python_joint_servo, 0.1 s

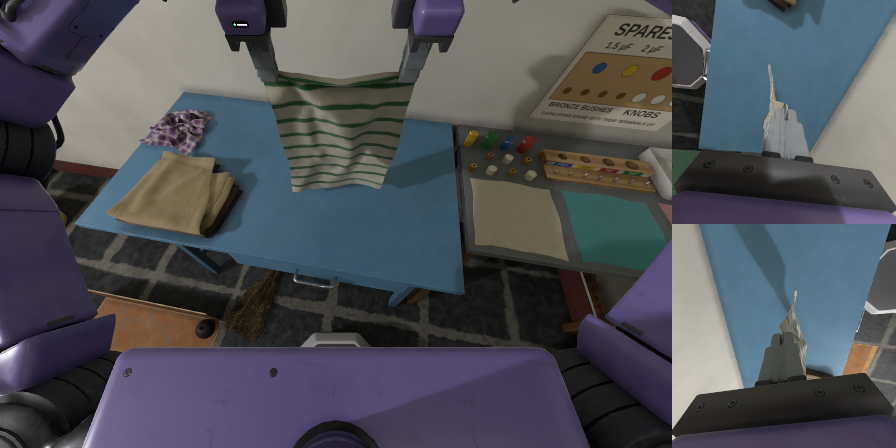R joints 136 30 74 86 -28 -112 -1, 529 -119 1216, 27 0 -96, -96 0 -27, 3. L joints 114 29 103 85 -32 -137 20, 530 109 1217, 27 0 -96, 96 0 27, 3. Torso joints 737. Base. Head 0 60. Camera 118 0 1436, 50 0 -87, 0 -100 0
right.servo_j([2.366, 0.525, 1.288, 1.500, -0.492, -1.952, -0.013])
right.gripper.move(0.003)
left.servo_j([1.991, 0.507, 1.792, 1.480, -0.559, -2.393, 0.342])
left.gripper.move(0.003)
torso.move(0.737)
base.move(0.000, 0.000, 0.000)
head.move(0.000, 1.047)

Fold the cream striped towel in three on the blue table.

right.servo_j([2.367, 0.523, 1.287, 1.499, -0.491, -1.952, -0.010])
right.gripper.move(0.005)
left.servo_j([1.990, 0.509, 1.794, 1.482, -0.561, -2.392, 0.341])
left.gripper.move(0.001)
base.move(0.000, 0.000, -0.099)
